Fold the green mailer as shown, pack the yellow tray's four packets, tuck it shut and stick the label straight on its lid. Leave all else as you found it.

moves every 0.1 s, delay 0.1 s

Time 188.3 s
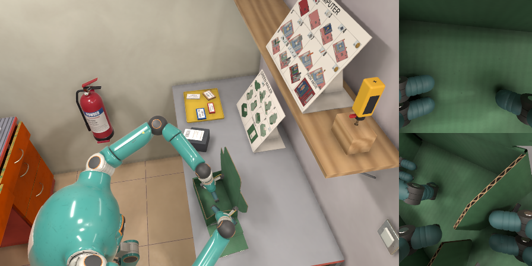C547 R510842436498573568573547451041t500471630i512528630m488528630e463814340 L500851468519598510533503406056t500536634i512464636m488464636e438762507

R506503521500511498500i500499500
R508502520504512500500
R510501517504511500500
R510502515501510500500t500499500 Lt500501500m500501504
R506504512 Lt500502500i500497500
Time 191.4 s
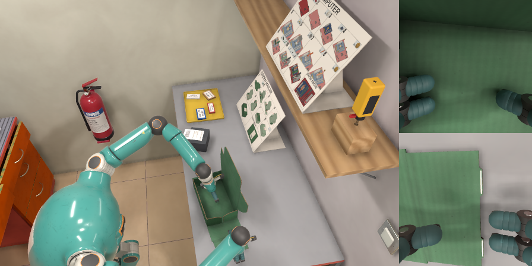C547 R521845394494598521528522406040t500471630i512528630m488528630e466796337 L500851468519598510533503406056t500537634i512464636m488464636e438762507

R501501501
R501502501
R501507502 Li500499499
R501513502
R501515503
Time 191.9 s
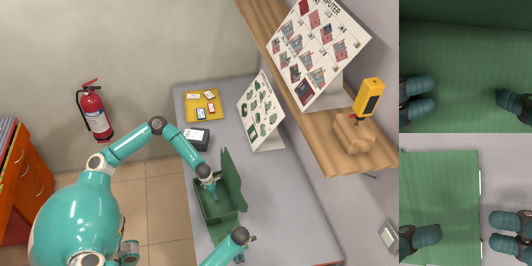C547 R521846394494598520528521406040t500471630i512528630m488528630e466797337 L500851468519598510533503406055t500536634i512464636m488464636e438762507

R501514502 Li500498500
R501509501
R501504501 Lm500497504
Ri500500501m500500501
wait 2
R501502502 L499513503
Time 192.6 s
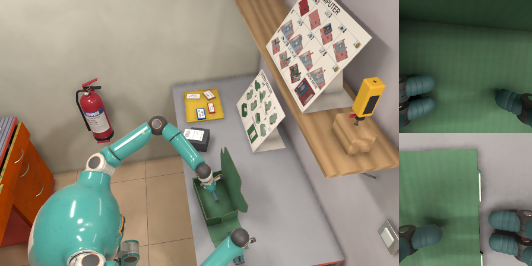C547 R521851395494598520528521406040t500471630i512528630m488528630e466799337 L500851468519598510533503406055t500536634i512464636m488464636e438762507

R501502503
R500502505i500501501 Lt500502500
R498502508
R498502510
R498502510 Li500498501
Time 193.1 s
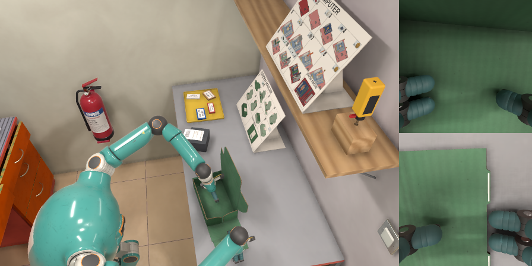C547 R520851397494598520528521406040t500471630i512528631m488528631e466799338 L500851468519598510533503406056t500537634i512464636m488464635e438762507

Lm500497505
R500503505501499501500m500498500
R500501504506499502500i500498500m500497500
R500499503511500504500i500497500m500496500 Lt500501501
R501497502514500505500
